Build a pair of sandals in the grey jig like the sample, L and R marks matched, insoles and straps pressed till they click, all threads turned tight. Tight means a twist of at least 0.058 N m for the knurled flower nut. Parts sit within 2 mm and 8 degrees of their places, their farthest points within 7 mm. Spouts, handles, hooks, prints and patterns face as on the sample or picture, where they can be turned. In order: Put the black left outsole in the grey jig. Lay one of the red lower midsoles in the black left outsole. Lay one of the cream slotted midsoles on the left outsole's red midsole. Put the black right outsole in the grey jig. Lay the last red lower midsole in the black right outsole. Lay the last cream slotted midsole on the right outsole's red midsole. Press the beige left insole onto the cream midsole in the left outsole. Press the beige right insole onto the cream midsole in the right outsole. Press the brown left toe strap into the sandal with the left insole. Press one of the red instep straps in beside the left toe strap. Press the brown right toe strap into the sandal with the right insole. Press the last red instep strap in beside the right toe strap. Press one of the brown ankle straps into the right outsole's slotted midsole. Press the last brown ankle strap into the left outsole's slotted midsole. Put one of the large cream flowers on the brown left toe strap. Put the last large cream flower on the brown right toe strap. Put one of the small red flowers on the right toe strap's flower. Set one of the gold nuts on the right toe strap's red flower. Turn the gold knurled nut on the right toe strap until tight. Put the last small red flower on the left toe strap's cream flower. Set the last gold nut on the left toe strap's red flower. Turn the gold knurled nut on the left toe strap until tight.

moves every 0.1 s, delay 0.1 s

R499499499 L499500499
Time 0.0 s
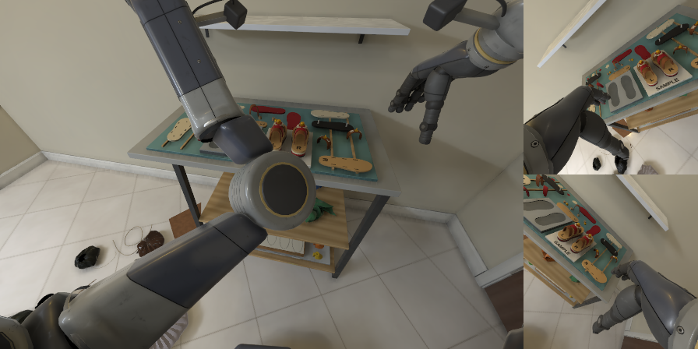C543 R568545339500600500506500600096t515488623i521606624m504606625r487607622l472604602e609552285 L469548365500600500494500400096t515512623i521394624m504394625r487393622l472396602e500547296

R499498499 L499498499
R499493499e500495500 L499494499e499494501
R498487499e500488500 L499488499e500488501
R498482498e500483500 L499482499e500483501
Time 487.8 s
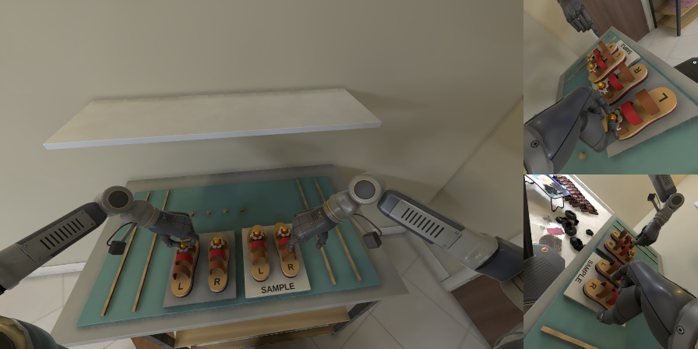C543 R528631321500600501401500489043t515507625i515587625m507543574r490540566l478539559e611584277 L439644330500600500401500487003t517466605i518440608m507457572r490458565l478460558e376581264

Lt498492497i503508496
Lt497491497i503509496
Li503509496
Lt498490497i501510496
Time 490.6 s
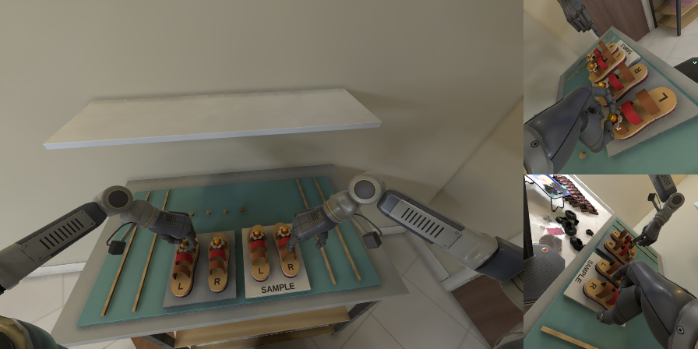C543 R528631321500600501401500489043t515507625i515587625m507543574r490540566l478539559e611584277 L439644330500600500401500487000t509463606i527443608m507456573r490458565l479460559e376581264

Lt501503500i499495500
Lt507503500i494495500
Lt510503500i490496500
Lt510502500i491498500
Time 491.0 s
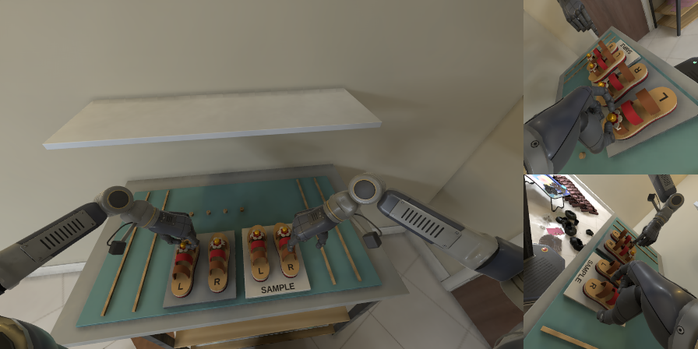C543 R528631321500600500401500489043t515507625i515587625m507543574r490540566l478539559e611584277 L439644330500600500401500487006t512467606i525437608m507456573r490458565l479460559e376581264

Lt506499499i495502499
Lt502495498i499507498
Lt500491497i501510497
Lt498492497i501509497
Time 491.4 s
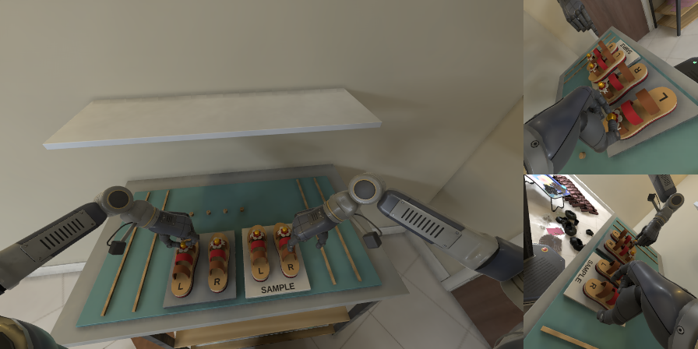C543 R528631321500600501401500489043t515507625i515587625m507543574r490540566l478539559e611584277 L439644330500600500401500487004t519467605i518439607m507456573r490458565l479460559e376581264

hold
Lt498492497i502508497
Lt498492497
Lt497492496i503509496
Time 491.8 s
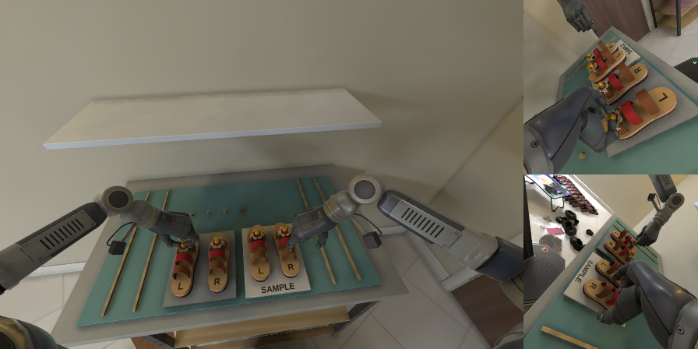C543 R528631321500600501401500489043t515507625i515587625m507543574r490540566l478539559e611584277 L439644330500600500401500487003t517466606i519440608m507456573r490458565l479460559e376581264

Lt497491496i503509496
Lt497490496i503509496
Lt498490497
Lt499490497i500509496
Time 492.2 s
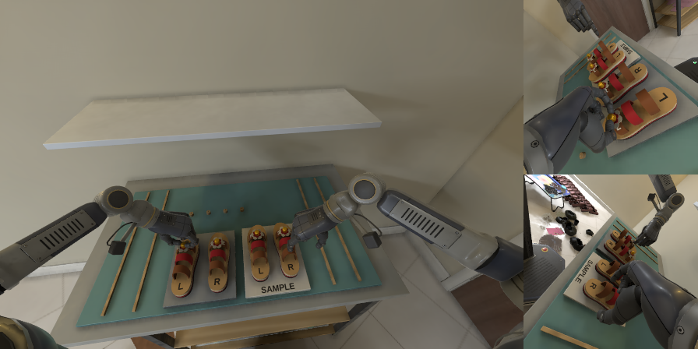C543 R528631321500600501401500489043t515507625i515587625m507543574r490540566l478539559e611584277 L439644330500600500401500487001t513465606i524441608m507456573r490458565l479460559e376581264

Lt501492498i499508497
Lt498496498i500504498
Lt495501499i502499499
Lt494502499i503497499
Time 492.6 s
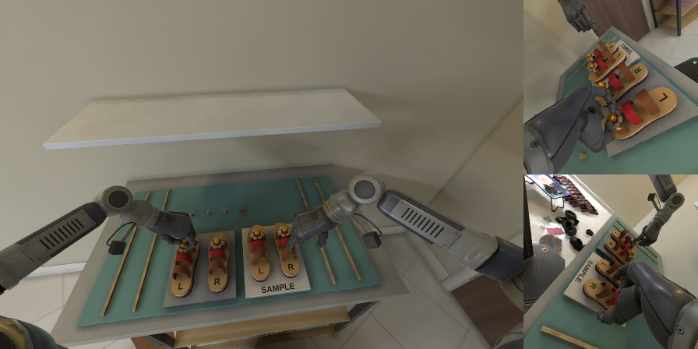C543 R528631321500600501401500489043t515507625i515587625m507543574r490540566l478539559e611584277 L439644330500600500401500487000t510464606i527443608m507456573r490458565l479460559e376581264

Lt499503500i501496500
Lt504503500i496495500
Lt509503500i492496500
Lt509503500i491497500
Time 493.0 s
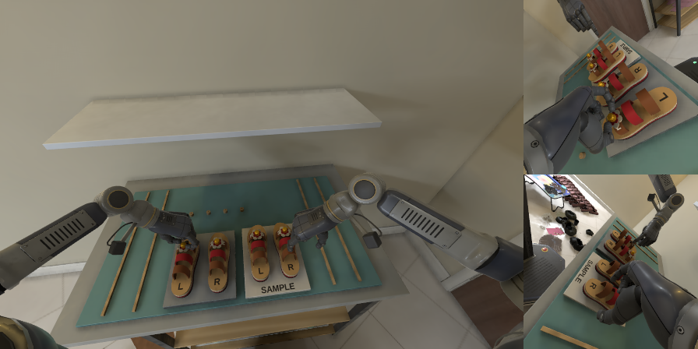C543 R528631321500600500401500489043t515507625i515587625m507543574r490540566l478539559e611584277 L439644330500600500401500487005t510467605i526437608m507456573r490458565l479460559e376581264

Lt499500500i501500500
Lt501502501i498499500m500501501r500501500l500501500
Lt502503501i496499500
Lt504504501i495498500
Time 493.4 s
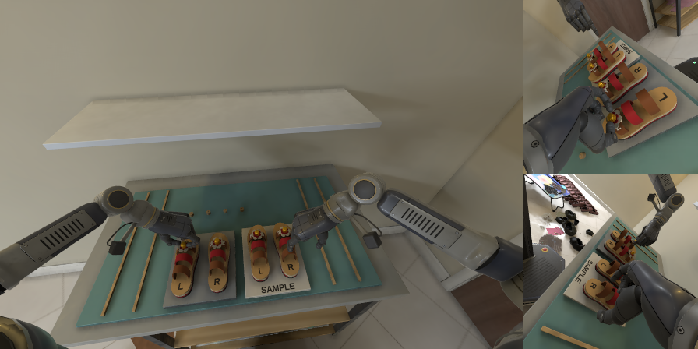C543 R528631321500600501401500489043t515507625i515587625m507543574r490540566l478539559e611584277 L439644330500600500401500487008t514469606i521435608m507456574r490459566l479460559e376581264

L500500499500495500500t502503500r500501501
L500499499501489500500e497497491
L500499499501485499500
L500499498501482499500
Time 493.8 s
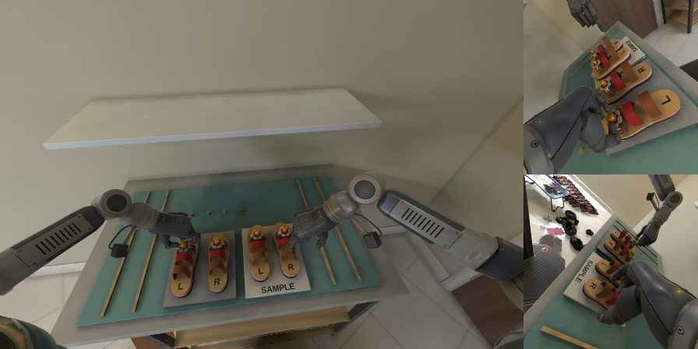C543 R528631321500600500401500489043t515507625i515587625m507543574r490540566l478539559e611584277 L439644330500600501403500477012t517472606i518434608m507457574r490460566l478461559e375580261

L501499498501481498500
L500499499501481498500e497496485
L500499499501481499500
L500499499501481499500
